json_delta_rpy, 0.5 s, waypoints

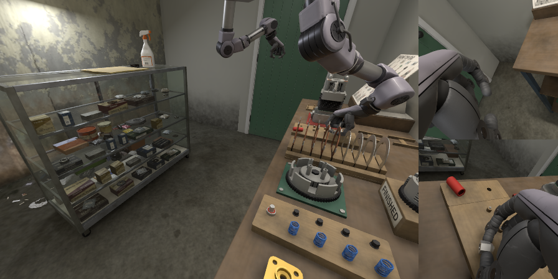R 259 -343 834, -25 -1 -97, 10 99 -4, 4, tips 15 29 108, 21 53 110, 5 44 67, -12 41 60, -27 39 54. L 430 315 1087, 0 0 -100, -100 0 0, 13, tips 15 -27 109, 23 -66 110, 5 -43 74, -11 -40 66, -27 -37 59. Base. Camera -443 -792 1143, 29 84 -46, 95 -33 1

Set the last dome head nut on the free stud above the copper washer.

{"right": {"position": {"x": 102.6, "y": 53.4, "z": 147.2}, "rotation": {"roll": 10.7, "pitch": -24.7, "yaw": 4.5}, "grip": 0.00, "thumb": {"thumb_x": 2.0, "thumb_y": 4.0, "thumb_z": -1.5}, "index": {"index_x": 0.0, "index_y": -5.0, "index_z": -2.0}, "middle": {"middle_x": 0.0, "middle_y": 0.5, "middle_z": -1.5}, "ring": {"ring_x": 0.0, "ring_y": 1.0, "ring_z": -1.5}, "little": {"little_x": 0.2, "little_y": 0.1, "little_z": 0.0}}, "left": {"position": {"x": 0.0, "y": -0.2, "z": -0.1}, "thumb": {"thumb_x": 0.2, "thumb_y": -0.4, "thumb_z": -0.6}, "index": {"index_x": 0.2, "index_y": 0.0, "index_z": 0.0}, "middle": {"middle_x": 0.0, "middle_y": -0.2, "middle_z": -0.3}, "ring": {"ring_x": -0.2, "ring_y": -0.1, "ring_z": -0.3}, "little": {"little_x": -0.1, "little_y": -0.3, "little_z": -0.3}}}
